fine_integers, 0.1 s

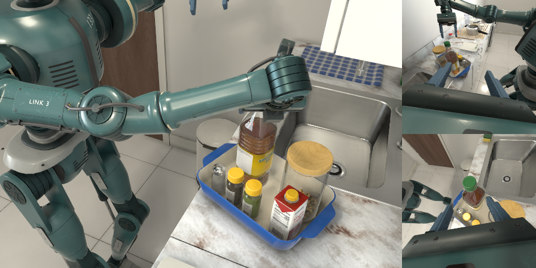R 567 33 295, -30 61 -73, 90 43 0, 77. L 317 316 374, 35 -85 -40, -93 -26 -24, 78. Camera 711 -608 746, -32 71 -63, 91 42 1
56688,3285,29520,-13128,-20818,-5087,7718,31688,31562,37385,17073,-15183,13452,7800

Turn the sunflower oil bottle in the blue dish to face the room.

56253,4953,29119,-13134,-20807,-5086,7719,31703,31547,37386,17081,-15190,13454,7800
